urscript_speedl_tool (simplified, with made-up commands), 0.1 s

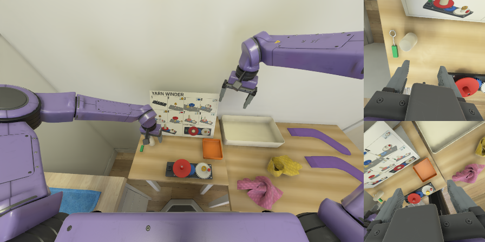R 224 365 395, 0 100 0, 91 0 -42, 94. L -154 599 341, 0 100 1, 98 0 -18, 62. Base. Head 0 52. Camera 728, 0 79 62, 100 0 0

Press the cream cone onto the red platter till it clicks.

right: speedl(in_tool([0.000, 0.000, 0.000, 0.00, 0.00, 0.00]), a=5)
right: rq_move(0)
left: speedl(in_tool([0.065, -0.100, 0.100, 0.01, 0.01, -0.15]), a=5)
left: rq_move(87)
set_base([0.000, 0.000, 0.00])
set_head([0.00, 0.00])
